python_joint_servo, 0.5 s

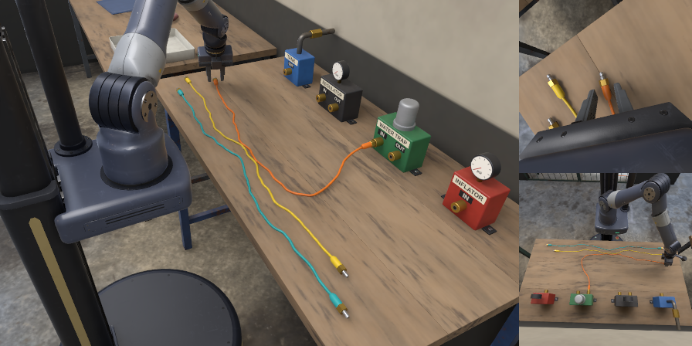R joints -47 55 73 16 34 -39, 439 462 30, 10 33 -94, 96 -27 1, 33. Torso joints 537. Base. Camera -48 -833 673, 36 70 -61, 90 -45 2
arm.servo_j([-0.826, 0.965, 1.279, 0.275, 0.592, -0.675])
arm.gripper.move(0.033)
torso.move(0.537)
base.move(0.000, 0.000, 0.000)

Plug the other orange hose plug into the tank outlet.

arm.servo_j([-0.826, 0.996, 1.284, 0.287, 0.558, -0.687])
